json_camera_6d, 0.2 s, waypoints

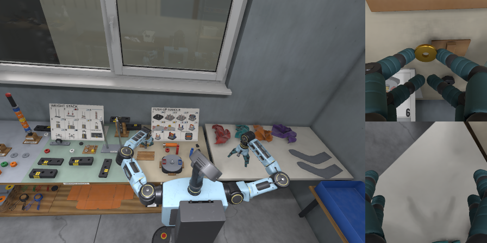R 399 269 1359, -10 77 63, -80 -44 41, 112, tips 19 -66 131, 19 66 131, -19 66 131, -19 -66 131. L -295 181 1596, -11 47 88, -99 -6 -9, 23, tips 19 19 131, 19 -20 132, -19 -9 128, -19 9 128. Base. Camera 1236, 10 -77 -64
{"right": {"position": [0.399, 0.269, 1.359], "rotation": [-0.587, 0.467, -0.661, -0.803, -0.437, 0.405], "gripper": 0.112, "thumb": [0.019, -0.066, 0.131], "index": [0.019, 0.066, 0.131], "middle": [-0.019, 0.066, 0.131], "ring": [-0.019, -0.066, 0.131]}, "left": {"position": [-0.295, 0.181, 1.596], "rotation": [-0.013, 0.882, -0.472, -0.994, -0.061, -0.087], "gripper": 0.023, "thumb": [0.019, 0.019, 0.131], "index": [0.019, -0.020, 0.132], "middle": [-0.019, -0.009, 0.128], "ring": [-0.019, 0.009, 0.128]}, "base": [0.000, 0.000, 0.000]}

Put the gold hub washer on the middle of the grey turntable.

{"right": {"position": [0.399, 0.269, 1.359], "rotation": [-0.587, 0.467, -0.661, -0.803, -0.437, 0.405], "gripper": 0.112, "thumb": [0.019, -0.066, 0.131], "index": [0.019, 0.066, 0.131], "middle": [-0.019, 0.066, 0.131], "ring": [-0.019, -0.066, 0.131]}, "left": {"position": [-0.229, 0.201, 1.555], "rotation": [-0.073, 0.877, -0.476, -0.994, -0.101, -0.034], "gripper": 0.008, "thumb": [0.019, 0.010, 0.129], "index": [0.019, -0.008, 0.128], "middle": [-0.019, -0.009, 0.128], "ring": [-0.019, 0.009, 0.128]}, "base": [0.000, 0.000, 0.000]}
